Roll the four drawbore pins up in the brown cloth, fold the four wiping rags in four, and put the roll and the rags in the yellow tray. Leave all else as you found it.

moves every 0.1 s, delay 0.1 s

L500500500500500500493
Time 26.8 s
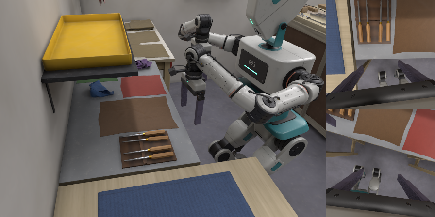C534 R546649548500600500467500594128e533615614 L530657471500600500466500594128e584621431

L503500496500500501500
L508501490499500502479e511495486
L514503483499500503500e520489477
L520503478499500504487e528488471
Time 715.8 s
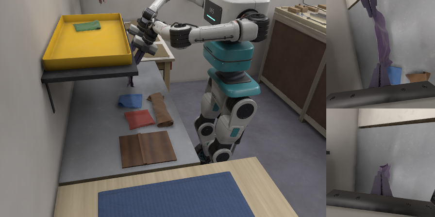C534 R448653616453587485585550519002e516571688 L457653571450587495585550519002e518585505

hold
hold
hold
hold
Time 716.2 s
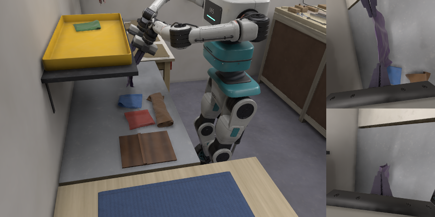C534 R448653616453587485585550518002e516571688 L457653571450587495585550519002e518585505

hold
R496504499500500501500 L496504499
R493509498 L492509498500500501500
R493514499499500501500 L493514499
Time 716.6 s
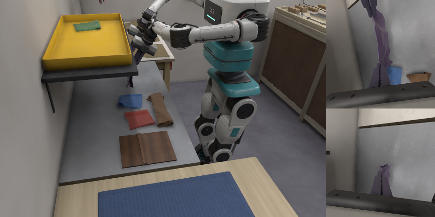C534 R447654616452587485585550518002e516572687 L457654571450587495585550519002e518586505

R497517500 L497517499500500502500
R503518501499500501500 L503518501
R508518502e500505500 L508518502
R513516502499500501500 L513516503500501501500
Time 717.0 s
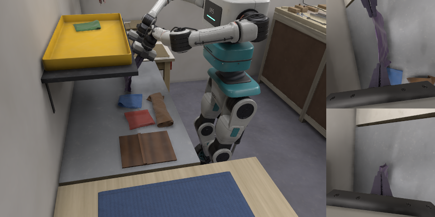C534 R446662616451586484584551518002e514574686 L456662571448586495584552519002e519590506

R516513503499499501500 L516513503
R517512504499499501500 L517512503
R518513504499499501500 L517513503501500501500
R517514504498499501500 L516513504e501505499
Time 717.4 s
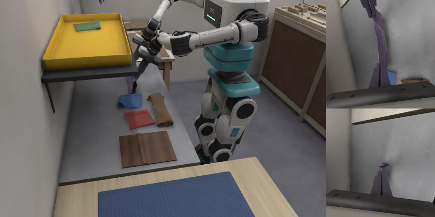C534 R453668617450585482583553518002e517577689 L463668572447585496583553518002e519593505

R516513504498499501500e513512509 L516513503500501502500
R515513504498499501500 L516513504
R515514503498499501500 L515514503500500501500
R515514502498499501500 L514515503501500501500
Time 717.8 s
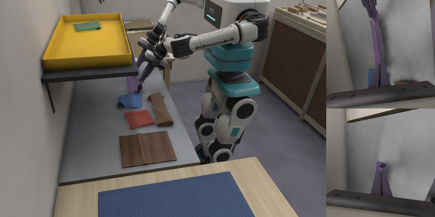C534 R459673619449584480582554518002e522581693 L469673574445584497582554518002e520596505

R514514503498499501500 L514515503501501502500
R514515504498498501500 L514515503
R514516503498498500500e510509506 L514515503500500501500
R514516503498499500500 L514515503500500501500
